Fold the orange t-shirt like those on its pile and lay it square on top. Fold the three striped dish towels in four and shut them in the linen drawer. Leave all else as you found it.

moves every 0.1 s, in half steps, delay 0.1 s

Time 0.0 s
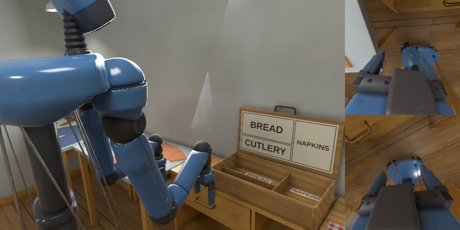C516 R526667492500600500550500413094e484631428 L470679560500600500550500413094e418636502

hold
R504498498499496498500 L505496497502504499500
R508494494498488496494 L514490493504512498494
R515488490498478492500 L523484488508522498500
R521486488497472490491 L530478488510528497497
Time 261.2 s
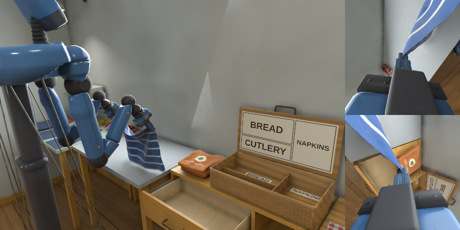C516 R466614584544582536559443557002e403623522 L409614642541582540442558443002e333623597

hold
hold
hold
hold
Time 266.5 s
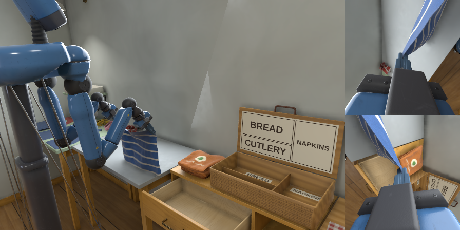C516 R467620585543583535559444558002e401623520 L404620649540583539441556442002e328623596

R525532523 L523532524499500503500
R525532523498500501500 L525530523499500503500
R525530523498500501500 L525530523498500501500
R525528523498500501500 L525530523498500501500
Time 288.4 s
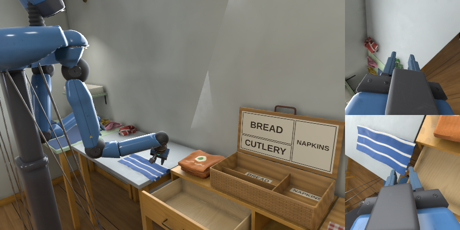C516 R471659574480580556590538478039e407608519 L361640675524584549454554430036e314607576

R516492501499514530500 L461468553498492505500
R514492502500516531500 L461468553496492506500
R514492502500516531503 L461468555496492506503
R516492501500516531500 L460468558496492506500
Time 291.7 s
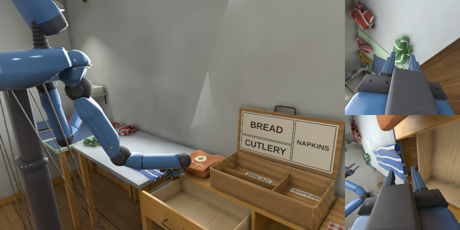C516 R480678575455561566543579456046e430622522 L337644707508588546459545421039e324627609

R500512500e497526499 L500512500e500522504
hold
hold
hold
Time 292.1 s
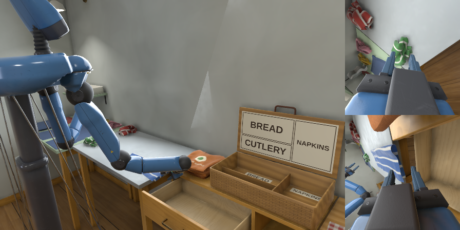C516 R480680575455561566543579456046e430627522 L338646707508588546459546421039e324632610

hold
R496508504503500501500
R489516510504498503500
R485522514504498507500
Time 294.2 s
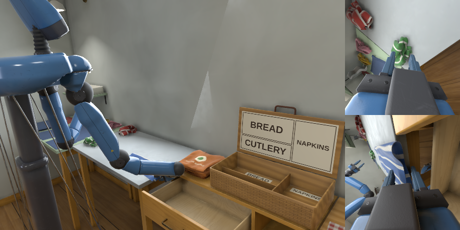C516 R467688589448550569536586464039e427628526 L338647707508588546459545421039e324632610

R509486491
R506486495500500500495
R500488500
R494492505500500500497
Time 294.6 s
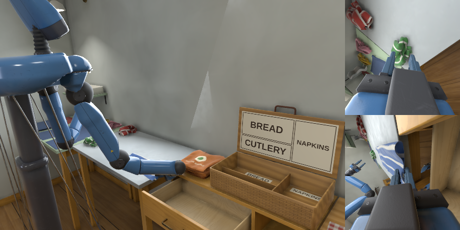C516 R468685587448550569536586464016e427628525 L338646707508588546459545421039e324632610

R490494507
R493494508500500500487
R497500504
hold
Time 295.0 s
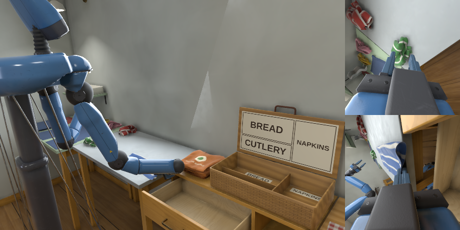C516 R467684589448550569535586464003e425629525 L338646707508588546459545421039e324632610

R500502500
hold
hold
R500502500500500500500
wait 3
R507496492498500496500
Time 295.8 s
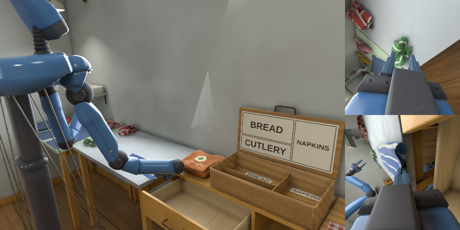C516 R467684589447550569535587464003e426628525 L337647707508588546459545421039e324632610

R516490483497502495500
R525482474495504494500
R530476470493504490500
R530474467493502490500 L499498498
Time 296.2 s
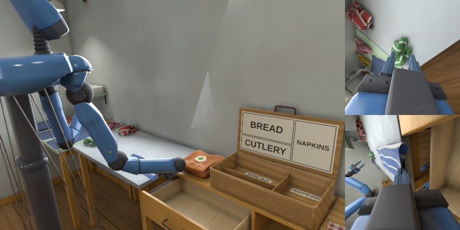C516 R472681584452555568539583460003e425629523 L338647707508588546459545421039e324632610

R529474468493502490500
R530472470492504488500
R530472470492504488500
R530472470492504488500
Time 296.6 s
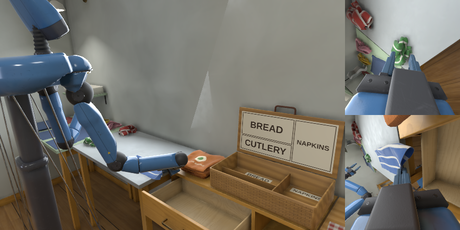C516 R478675577458562566544578455003e425629522 L338646707508588546459545421039e324632610

R530470470491502487500
R530468470491502487500
R528470471491504487500
R528470471491504487500
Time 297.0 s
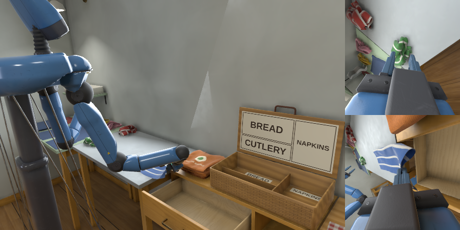C516 R484668570466570563550570449003e425629521 L337646707508588546459545421039e324632609

R526470471492502488500
R522474478493502490500
R515482486495502494500
R507492492
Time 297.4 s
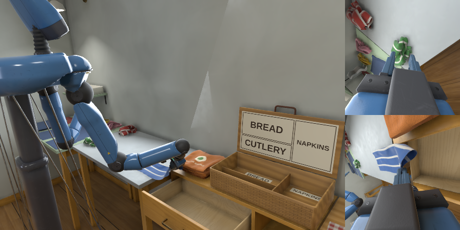C516 R490662565474576559555562444003e427629520 L337646707508588546459545421039e324632609

R501498497499500498500
hold
hold
hold
R507496487498500496500
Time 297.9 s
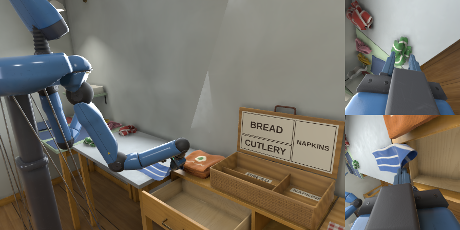C516 R490662564475577559555561444003e427629520 L337646707508588546459545421039e324632610

R515492477495500494500
R516486474490502489500
R510480479486502485500
R492478502484502481500
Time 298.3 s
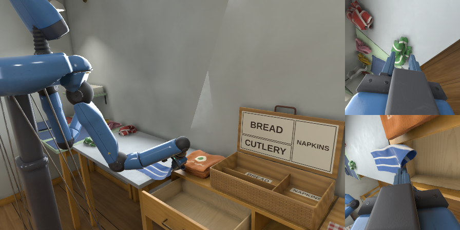C516 R493660560480581555558555440003e426629519 L338646707508588546459545421039e324632610

R475476526481500480500
R467478537481500480500
R464480540484500481500
R464486540485500483500
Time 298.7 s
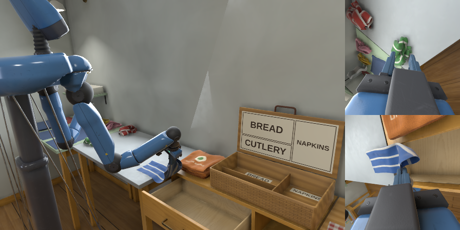C516 R489655564492589544565539434003e420630521 L337646707508588546459545421039e324632609

R466490539482500482500
R466494539479500481500
R466494539479500481500
R466496539479500481500
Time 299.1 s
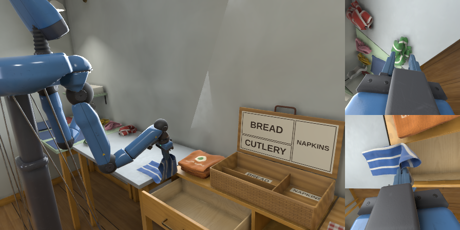C516 R480653574507595529569517430003e411632524 L338646707508588546459545421039e324632609

R465496542479500479500
R465496542479500479500
R466498539479500479500
R466500539478500482500
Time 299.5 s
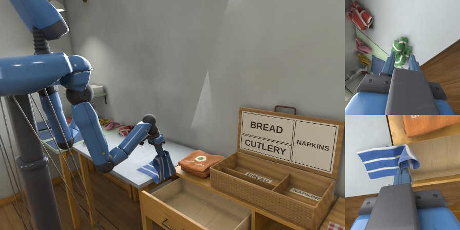C516 R472652583523597513570494429003e408632527 L337646707508588546459545421039e324632610

R467500541478500482500
R467502541479500481500
R465504542479500481500
R464508540480500483500
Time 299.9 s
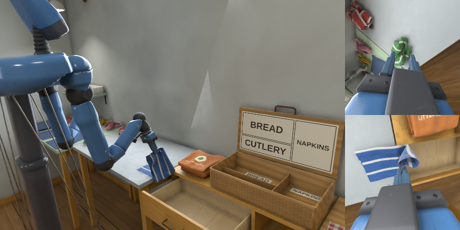C516 R465652591535594499567474431003e407632531 L338646707508588546459545421039e324632609

R466512539480500483500
R468516538480500483500
R468518538480500483500
R468520538480502483500
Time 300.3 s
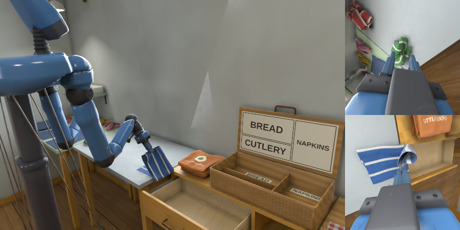C516 R457656601549585483561452437003e404630540 L337646707508588546459545421039e324632609

R470522537480502483500
R470528535479502486500
R471534532479504490500
R474538529482506491500
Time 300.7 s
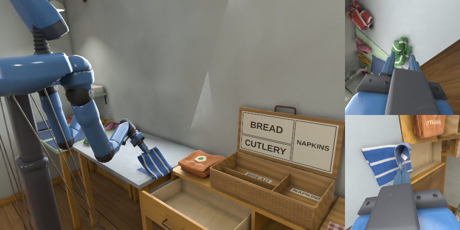C516 R451660608558576471554437444003e403628548 L337646707508588546459545421039e324632609

R477538525483506493500
R483532520486504494500
R488524512491502496500
R494512505
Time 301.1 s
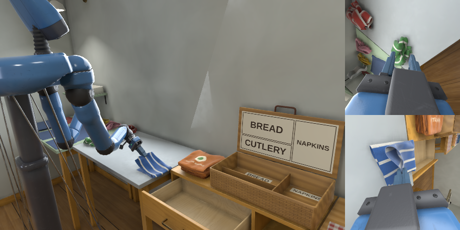C516 R445669614562566458547426452003e401622561 L337646707508588546459545421039e324632609

hold
hold
hold
hold
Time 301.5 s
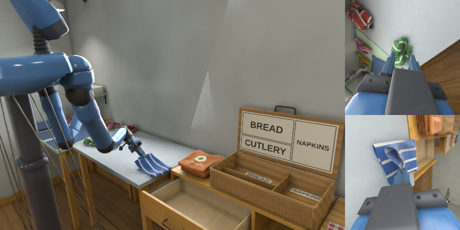C516 R445670615562566457547426452003e401621561 L337646707508588546459545421039e324632609

hold
R500506500497500499500
R500516500496502497500
R500522500494502496500
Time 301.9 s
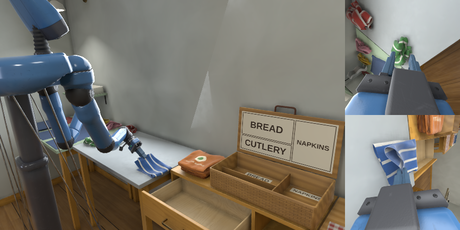C516 R445671615562565456546425453003e401621561 L337646707508588546459545421039e324632609

R502528499493502495500
R501530502493502495500
R501530502493502495500
R501524502494502496500
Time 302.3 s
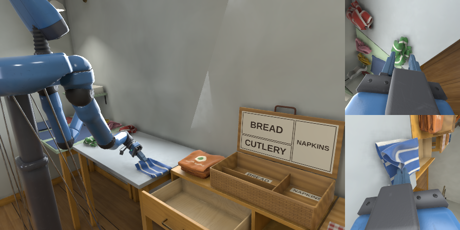C516 R445679615564559451541420457003e402616569 L337646707508588546459545421039e324632609

R500514500497500499519
R498504501500500500500
hold
R500496500
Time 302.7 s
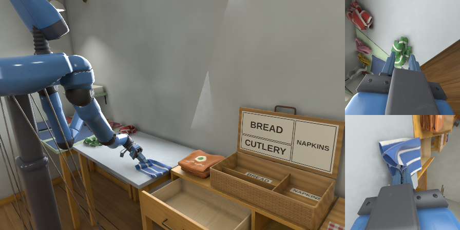C516 R445680615564558450541419458022e402614571 L337646707508588546459545421039e324632609

hold
hold
R498500501
R493498508
R487494513
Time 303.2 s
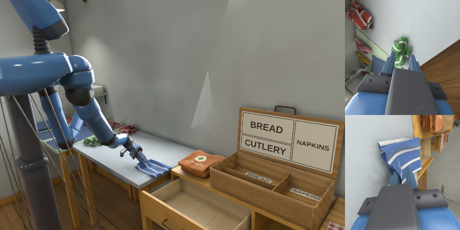C516 R445680615564558450541419458022e401614572 L338646707508588546459545421039e324632609

R483492515
R484492517
R484494517
R486496516
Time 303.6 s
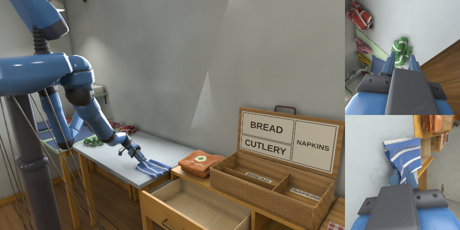C516 R442679619564558450541419458022e400610577 L337646707508588546459545421039e324632609

R491496509
R497498504
hold
hold
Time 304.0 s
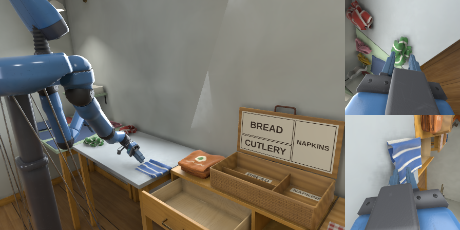C516 R440678621564558450541419458022e399608579 L337646707508588546459545421039e324632609

hold
R504490496504500504503
R510478488511498508500
R515470481513498509505
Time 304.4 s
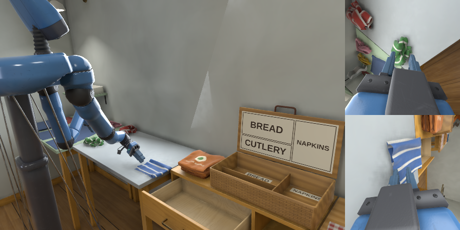C516 R441677620563561452543421456022e400614572 L337647707508588546459545421039e324632610

R518464478517496512500
R522462476521496514503
R527466473523496515500
R530470470525496519500
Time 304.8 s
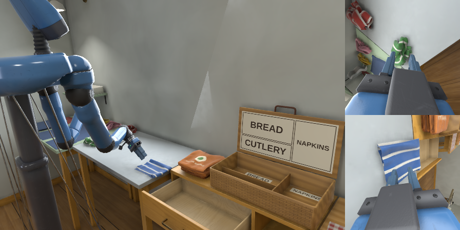C516 R445669616557574463552433446030e402624556 L337646707508588546459545421039e324632610

R530478467526496521500
R532488466524498522504
R534492465524500522500
R534494465525500523500
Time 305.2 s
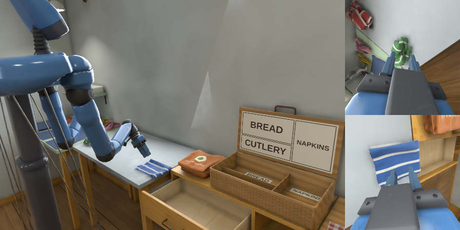C516 R452665609544588481562455436034e405629543 L337646707508588546459545421039e324632610

R534494465523500524500
R534494465522500522503
R534496465524500522500
R532498466525502523500
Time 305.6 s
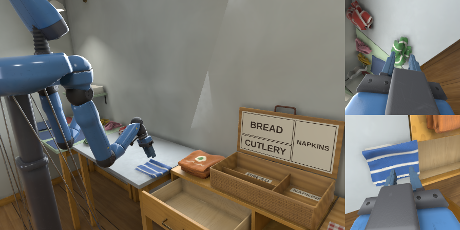C516 R459664601527596498569479430037e408631534 L337646707508588546459545421039e324632610

R532498466523502524500
R530498467523500524504
R529498472525500523500
R527498473525500523500
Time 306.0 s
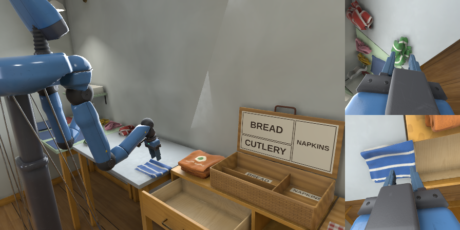C516 R466664594510598514570503428041e409632530 L337646707508588546459545421039e324632609

R525502474523500524500
R525508474523498524504
R525514474523498524500
R525518474523500524500
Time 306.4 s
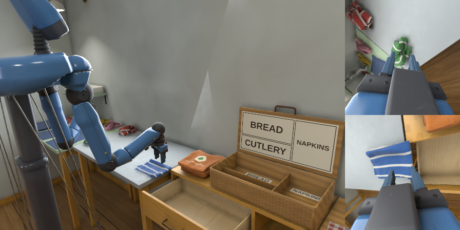C516 R472665588489593535567533433045e414631526 L337646707508588546459545421039e324632609

R524522477521500523500
R522526478521500525504
R520530481523498524500
R516532483523498524500
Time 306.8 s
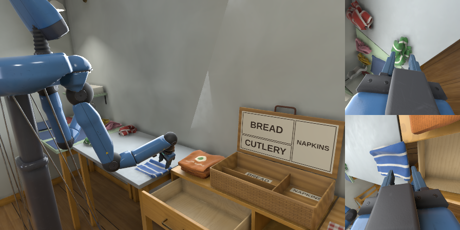C516 R478670583472582550558556441049e421630524 L337646707508588546459545421039e324632609

R512534488523500524500
R506538495523500524500
R493548508521498523500
R480556523521496523500
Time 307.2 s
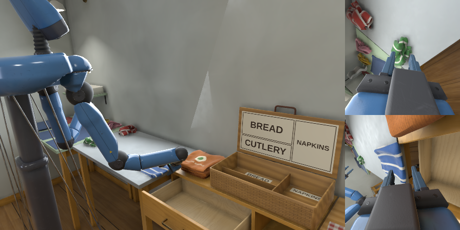C516 R480677581459567562547574452049e427628524 L338646707508588546459545421039e324632610

R465546537516496519500
R455530545512498514500
R458516541506500508500
R469504531
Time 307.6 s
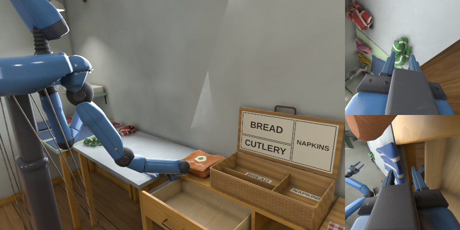C516 R473687588448551568536586464049e433626527 L338646707508588546459545421039e324632610

R483500515
hold
R498500501
hold
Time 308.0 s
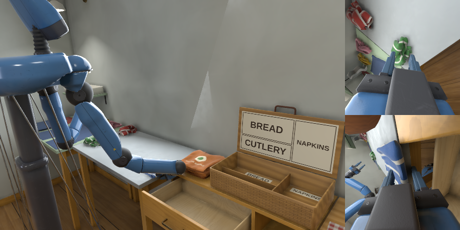C516 R469688592448550569535586464049e430627527 L338646707508588546459545421039e324632609

R498498501500500500495
R500494500
R501488497500500500488
R503484496
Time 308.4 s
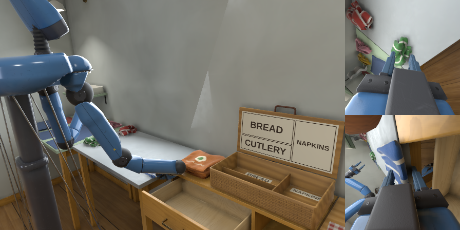C516 R469687592448550569536586464049e430627527 L338646707508588546459545421039e324632609

R501482497503500501493
R501484497501500502500
R500484500501500502495
R498486501
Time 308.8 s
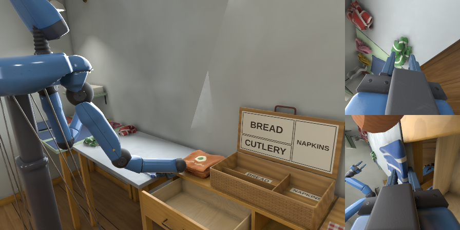C516 R469684592448550569536586464031e429627527 L338646707508588546459545421039e324632610

R496488504500500500492
R496496504
R496502504500500500482
R498506501
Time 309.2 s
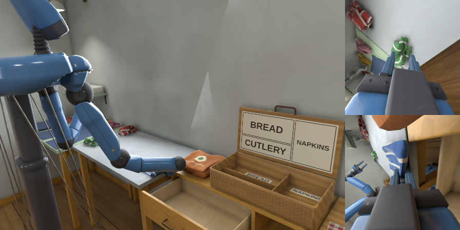C516 R469682592448550569535586464012e428628527 L337646707508588546459545421039e324632610

R503510496
hold
R502502499
hold
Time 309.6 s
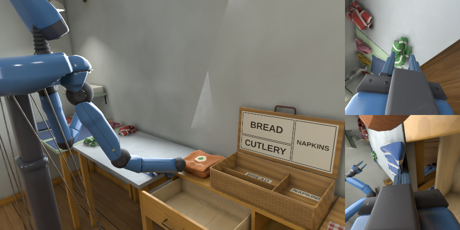C516 R469684592448550569535586464004e429627527 L338646707508588546459545421039e324632609

hold
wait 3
R504490489498502496500
R510478479496504491500
R515468468493506486500
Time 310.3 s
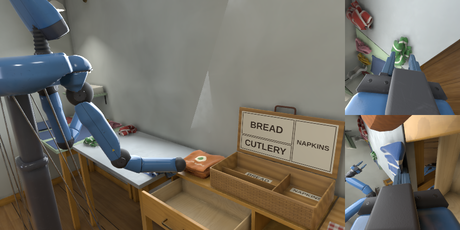C516 R470682591449552569537585463004e426628525 L338646707508588546459545421039e324632610

R518462460489508483500
R523458457488508481500
R526460458488508481500
R526462458486506480500
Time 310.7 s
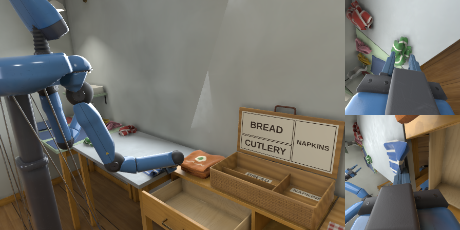C516 R474674582462564567546576454004e419631521 L337646707508588546459545421039e324632609

R526462458482504478500
R528460457481502476500
R528462457481502476500
R528466457481502476500
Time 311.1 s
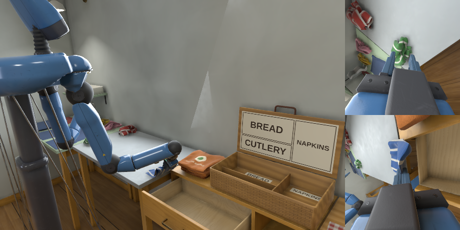C516 R481665572476577559556560443004e417631520 L338646707508588546459545421039e324632610

R528470457481502476500
R532474457479502477500
R534482456480502478500
R535488454480502478500
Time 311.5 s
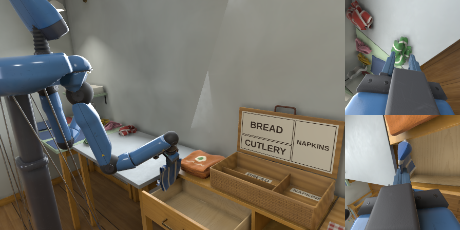C516 R486659564491587548563543436004e417631520 L337646707508588546459545421039e324632609

R539492452478500478500
R540492451476500478500
R541492448476500478500
R543494447478500478500
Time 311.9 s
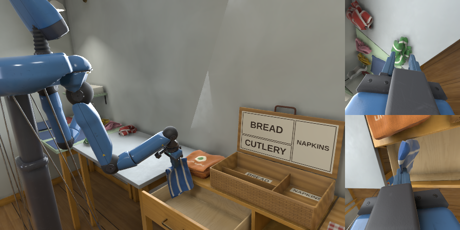C516 R496657552508595532569518430004e419631520 L337646707508588546459545421039e324632609

R543494447478500478500
R545496446478500478500
R546496448478502478500
R545498451477502480500
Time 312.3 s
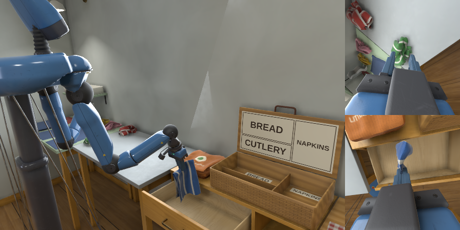C516 R506656540524596516570494429004e420631519 L337646707508588546459545421039e324632609

R547500450478502482500
R547502450477502485500
R548504449478502487500
R548508449478502487500
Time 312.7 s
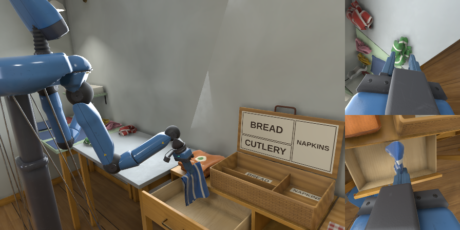C516 R517656529536593499567474431004e423630519 L337646707508588546459545421039e324632609

R547510450478502487500
R548510452479502488500
R548510452479504488500
R548510452481504489500
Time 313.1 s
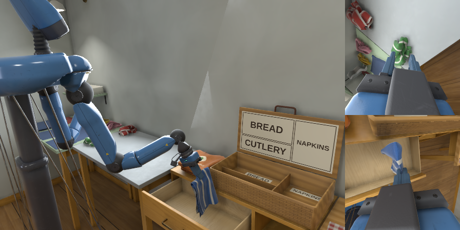C516 R528658517544588483563457435004e426629519 L337646707508588546459545421039e324632609

R546512453481502489500
R546512453482504491500
R546512453485504492500
R546512453487504493500
